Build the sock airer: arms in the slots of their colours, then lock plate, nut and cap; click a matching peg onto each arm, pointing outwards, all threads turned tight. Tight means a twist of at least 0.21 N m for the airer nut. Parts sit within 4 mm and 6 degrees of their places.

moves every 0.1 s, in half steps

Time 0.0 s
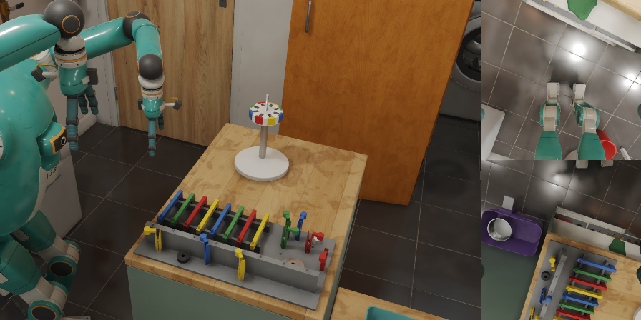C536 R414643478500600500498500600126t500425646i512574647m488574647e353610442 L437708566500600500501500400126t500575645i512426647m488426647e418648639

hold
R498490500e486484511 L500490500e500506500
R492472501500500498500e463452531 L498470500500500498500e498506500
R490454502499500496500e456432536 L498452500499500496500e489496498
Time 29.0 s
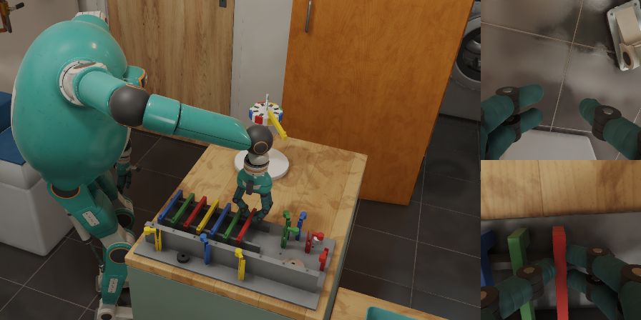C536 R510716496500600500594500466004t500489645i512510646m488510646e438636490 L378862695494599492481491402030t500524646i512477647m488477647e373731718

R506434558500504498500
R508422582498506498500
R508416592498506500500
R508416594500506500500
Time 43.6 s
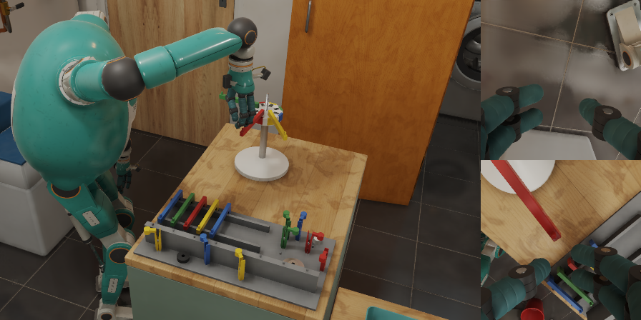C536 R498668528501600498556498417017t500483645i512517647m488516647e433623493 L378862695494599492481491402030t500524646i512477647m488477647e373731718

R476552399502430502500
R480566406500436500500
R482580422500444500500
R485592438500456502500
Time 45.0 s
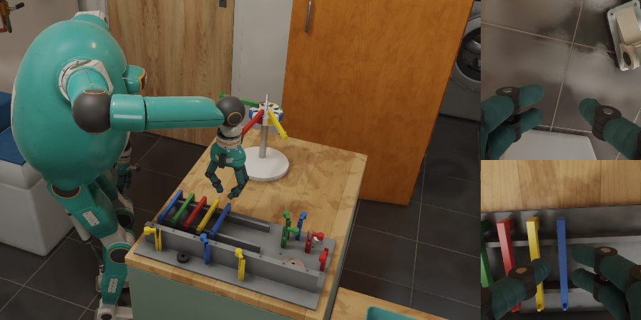C536 R493702502500600500594500467017t500483645i512517647m488516647e420636482 L378862695494599492481491402030t500524646i512477647m488477647e373731718

hold
R502498500
hold
R500500500
hold
R500504500
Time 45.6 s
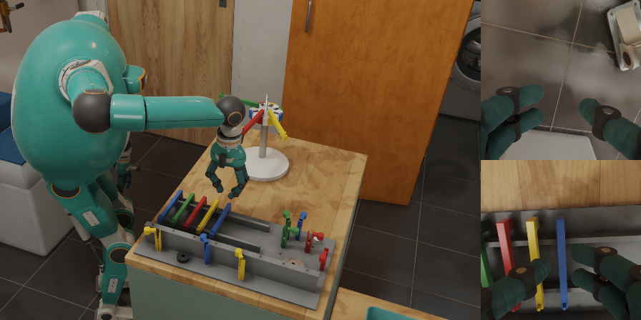C536 R493702502500600500594500467017t500483645i512517647m488516647e420636482 L378862695494599492481491402030t500524646i512477647m488477647e373731718

R500516500
R500534500
R500548500
R500556500498500500500
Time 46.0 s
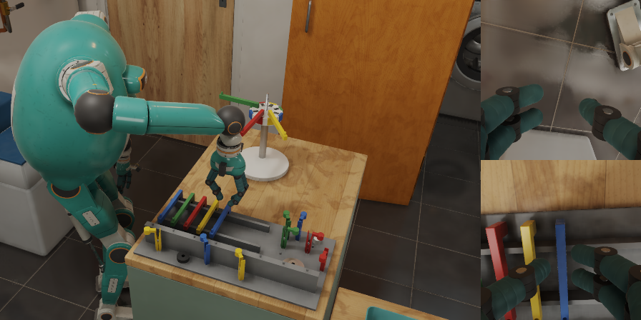C536 R493710502499600500594501467017t500483645i512517647m488516647e421636482 L378862695494599492481491402030t500524646i512477647m488477647e373731718

R500550500
R500540500t500504500i500495500m500495500
R502526500t500505500i500494500
R500516500t500505500i500494500m500494500
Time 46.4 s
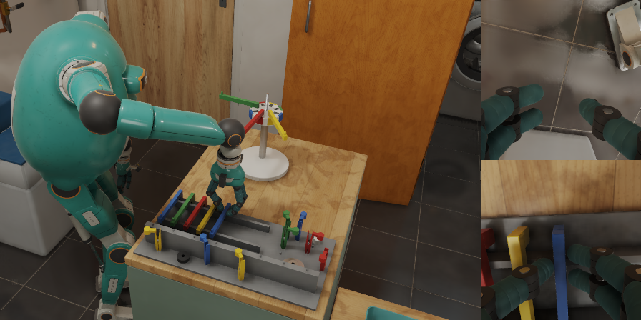C536 R493718502499600500594500467009t500486645i512513647m488513647e424637483 L378862695494599492481491402030t500524646i512477647m488477647e373731718

R500508500t500505500i500494500m500494500
Rt500500499i500499500m500497500
Rt500507497i500493497m500494497
Rt500515492i500488494m500489494
Rt500522489i500484492m500485492
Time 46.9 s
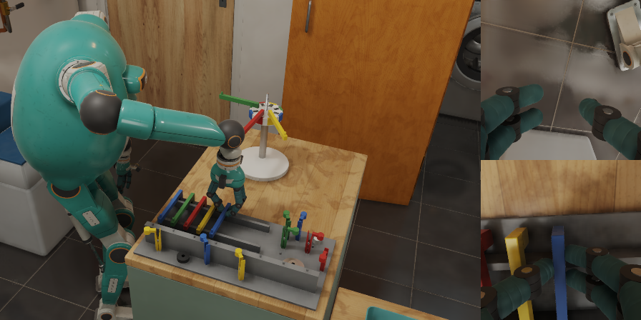C536 R493718502499600500594500467005t500487645i512510647m488510646e424637483 L378862695494599492481491402030t500524646i512477647m488477647e373731718

hold
R500496500t500520490
R500482500m500485493
R500462500
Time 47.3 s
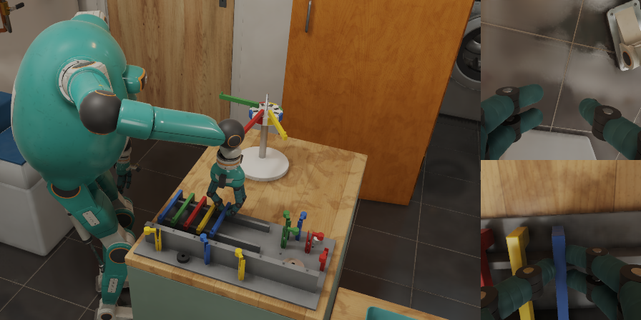C536 R493717502499600500594500467004t500489645i512510646m488510646e423637483 L378862695494599492481491402030t500524646i512477647m488477647e373731718

R500428500
R500400502
R501382506500502500500
R502378512500506500500
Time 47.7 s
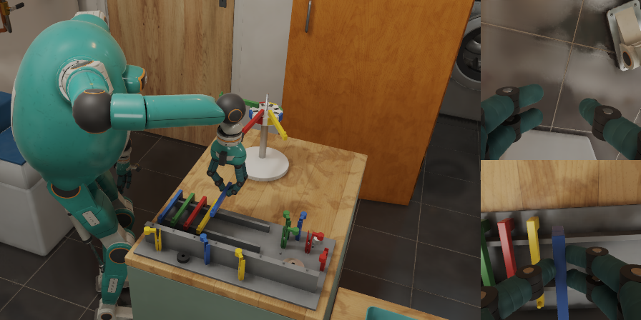C536 R493697502500600500594500466004t500489645i512510646m488510646e420636482 L378862695494599492481491402030t500524646i512477647m488477647e373731718

R506380525500512500500
R511386539500516500500
R516396558498524500500e539468526
R520410578498532500500e547458534
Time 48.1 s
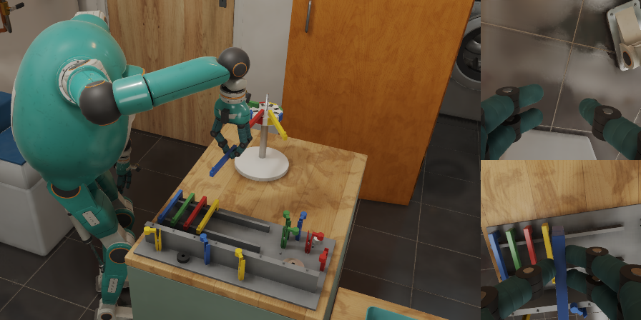C536 R495673510501600500589499454004t500489645i512510646m488510646e425631485 L378862695494599492481491402030t500524646i512477647m488477647e373731718

R525430597498542498500
R529452609498548498500
R531474616498550498500
R531494618498552498500
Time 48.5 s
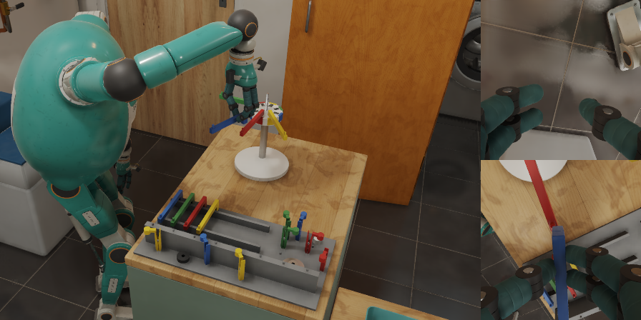C536 R500662533502600497569497428004t500489645i512510646m488510646e437622496 L378862695494599492481491402030t500524646i512477647m488477647e373731718

R531512618498552500500
R532520614498550498500e559472569
R527524599498544498500e548474565
R520526580500536498500
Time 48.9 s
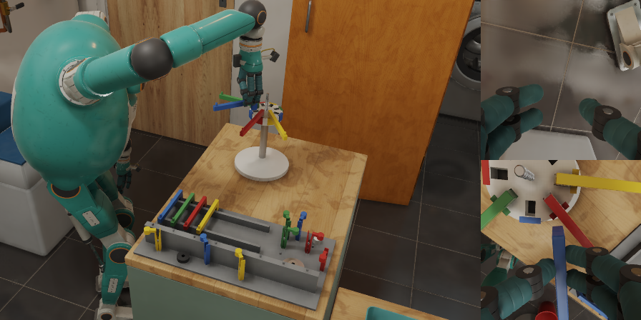C536 R506665557501600494540494408004t500489645i512510646m488510646e449616510 L378862695494599492481491402030t500524646i512477647m488477647e373731718

R513524549500522500500
R505524519500510500500
R501510506
hold
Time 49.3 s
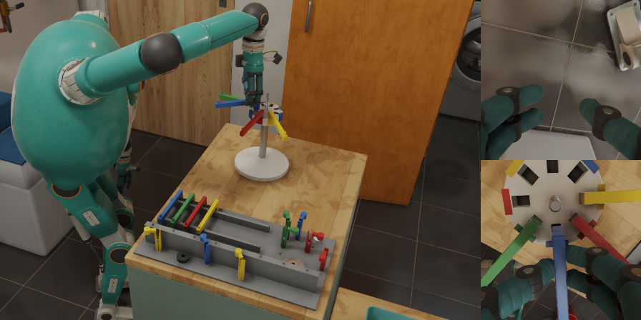C536 R507669564501600494530494405004t500489645i512510646m488510646e453616515 L378862695494599492481491402030t500524646i512477647m488477647e373731717

hold
hold
hold
R500504500
R500510500502502502500
